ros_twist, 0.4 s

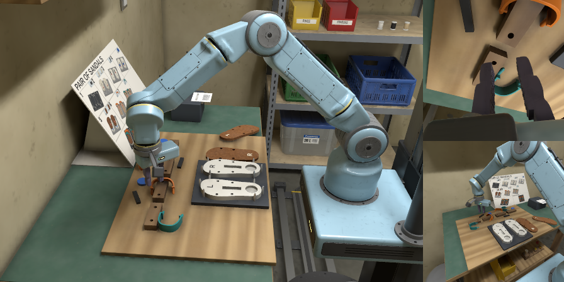R 612 154 91, 0 0 -100, -79 -61 0, 23. Camera 412 987 718, 5 -86 -52, -100 -6 2

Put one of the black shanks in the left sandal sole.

twist: {linear: {x: 0.118, y: 0.009, z: -0.073}, angular: {x: 0.01, y: 0.00, z: -0.45}}
gripper: {position: 0.023}
